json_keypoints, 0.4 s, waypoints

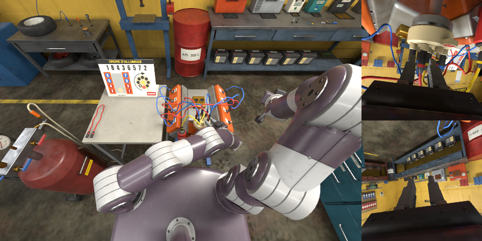R 446 -426 1273, 73 -46 -51, 53 85 0, 29. L 469 -179 1020, 82 38 -42, -42 91 0, 28. Base. Head 0 57. Camera 11 -3 1743, 54 0 -84, 0 -100 0
{"right": {"points": [358.1, -371.1, 1334.2, 432.6, -446.5, 1272.9, 458.4, -405.1, 1272.8]}, "left": {"points": [369.8, -225.0, 1070.1, 458.5, -157.0, 1020.2, 479.0, -200.8, 1020.4]}, "base": [0.0, 0.0, 0.000], "head": [0.001, 0.999]}

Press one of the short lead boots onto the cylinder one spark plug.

{"right": {"points": [358.5, -371.2, 1334.0, 433.0, -446.6, 1272.6, 458.8, -405.2, 1272.5]}, "left": {"points": [337.5, -239.8, 1092.7, 426.2, -171.7, 1042.8, 446.7, -215.6, 1042.9]}}
